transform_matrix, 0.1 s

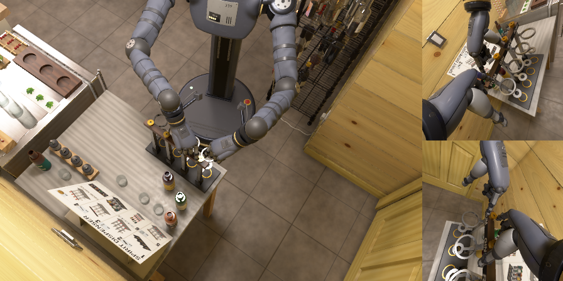R 676 31 286, 0 0 -100, 69 72 0, 73, tips 15 -12 123, 12 108 122, 6 43 74, -10 40 66, -21 39 60. L 669 144 288, 0 0 -100, -48 88 0, 69, tips 15 12 123, 18 -100 126, 6 -44 74, -10 -40 66, -21 -39 60. Base. Camera 1161 193 1463, -41 -7 -91, -26 96 4
right matrix: -0.723 0.691 0.003 0.676 0.691 0.723 -0.002 0.031 -0.004 0.001 -1.000 0.286; gripper: 0.073; thumb: 0.015 -0.012 0.123; index: 0.012 0.108 0.122; middle: 0.006 0.043 0.074; ring: -0.010 0.040 0.066; little: -0.021 0.039 0.060
left matrix: -0.880 -0.476 -0.002 0.669 -0.476 0.880 -0.004 0.144 0.003 -0.003 -1.000 0.288; gripper: 0.069; thumb: 0.015 0.012 0.123; index: 0.018 -0.100 0.126; middle: 0.006 -0.044 0.074; ring: -0.010 -0.040 0.066; little: -0.021 -0.039 0.060
base: 0.000 0.000 0.000

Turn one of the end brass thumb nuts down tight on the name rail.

right matrix: -0.730 0.684 0.000 0.662 0.684 0.730 0.002 0.030 0.001 0.001 -1.000 0.286; gripper: 0.072; index: 0.017 0.105 0.124; middle: 0.006 0.044 0.074; little: -0.022 0.039 0.059
left matrix: -0.877 -0.480 0.001 0.682 -0.480 0.877 -0.002 0.145 0.000 -0.003 -1.000 0.287; gripper: 0.072; index: 0.015 -0.107 0.123; middle: 0.006 -0.044 0.075; little: -0.021 -0.038 0.060
